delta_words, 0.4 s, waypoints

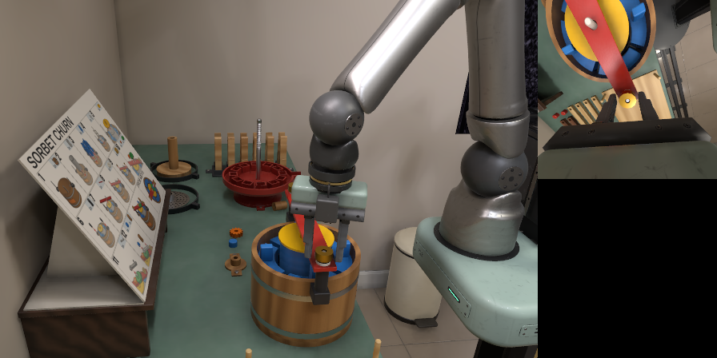R 102 407 619, 0 100 -1, 98 0 -20, 39. Base. Camera 632, 1 41 91, 100 -3 0

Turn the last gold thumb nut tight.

R up 1 ccw 53 B500500500
